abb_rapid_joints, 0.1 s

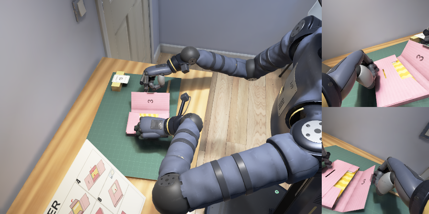R joints 24 24 -25 107 33 -55 24, 593 -87 73, 25 43 -87, 91 20 36, 0, tips 21 44 80, 17 48 125, 6 43 74, -10 40 66, -22 39 60. L joints 75 34 -109 117 3 -81 128, 549 76 45, 44 -23 -87, -88 -32 -36, 0, tips 21 -44 80, 17 -48 125, 6 -44 75, -10 -40 66, -23 -38 60. Torso joints 688. Base. Camera 269 675 872, 22 -64 -73, -95 -32 -1
T_ROB_R: MoveAbsJ [23.9,23.6,-25.0,106.7,33.2,-55.0,24.0], vmax, fine, tool0;
T_ROB_R: g_MoveTo 0.0;
T_ROB_R: Set_thumb [20.9,43.7,80.3];
T_ROB_R: Set_index [17.1,48.4,124.7];
T_ROB_R: Set_middle [6.0,43.5,74.0];
T_ROB_R: Set_ring [-10.1,40.4,66.5];
T_ROB_R: Set_little [-22.4,38.8,60.1];
T_ROB_L: MoveAbsJ [75.4,34.2,-108.5,116.9,3.0,-80.7,128.1], vmax, fine, tool0;
T_ROB_L: g_MoveTo 0.0;
T_ROB_L: Set_thumb [21.0,-43.9,80.2];
T_ROB_L: Set_index [17.2,-48.0,124.6];
T_ROB_L: Set_middle [5.9,-43.8,74.5];
T_ROB_L: Set_ring [-9.9,-40.5,66.3];
T_ROB_L: Set_little [-22.5,-38.5,59.7];
Set_torso [688.0];
Set_base [0.0,0.0,0.0];

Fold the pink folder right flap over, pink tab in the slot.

T_ROB_R: MoveAbsJ [25.6,21.3,-26.1,108.3,30.7,-58.7,26.4], vmax, fine, tool0;
T_ROB_R: Set_thumb [20.9,43.9,81.0];
T_ROB_R: Set_index [17.7,47.6,124.5];
T_ROB_R: Set_middle [6.2,43.1,73.9];
T_ROB_R: Set_ring [-10.1,40.4,66.4];
T_ROB_R: Set_little [-22.4,38.8,60.0];
T_ROB_L: MoveAbsJ [75.1,34.1,-108.8,116.3,3.2,-80.2,128.1], vmax, fine, tool0;
T_ROB_L: Set_thumb [21.0,-44.0,80.0];
T_ROB_L: Set_index [17.1,-46.5,124.0];
T_ROB_L: Set_middle [5.9,-43.8,74.4];
T_ROB_L: Set_ring [-9.9,-40.5,66.2];
T_ROB_L: Set_little [-22.5,-38.5,59.6];
